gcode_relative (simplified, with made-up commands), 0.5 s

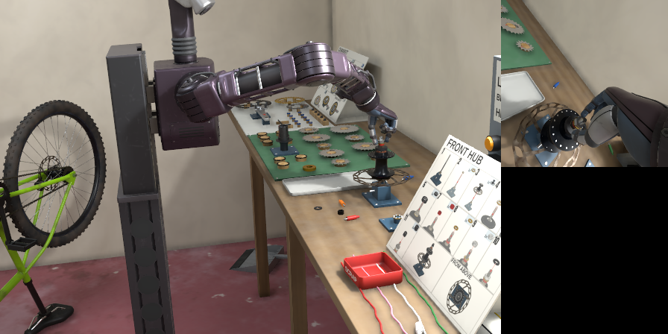R 565 -87 180, -1 0 -100, 96 29 -1, 14, tips 12 21 105, 13 59 105, 5 36 62, -8 34 55, -18 32 50. Base. Camera -22 -1746 673, 12 94 -30, 99 -15 -6

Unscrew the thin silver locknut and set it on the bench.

G91 G1 X0.2 Y0.0 Z-0.9 A-0.1 B-0.1 C-50.0 S8.3
M100 (thumb) 0.1 5.5 0.0
M100 (index) -0.7 -3.9 0.7
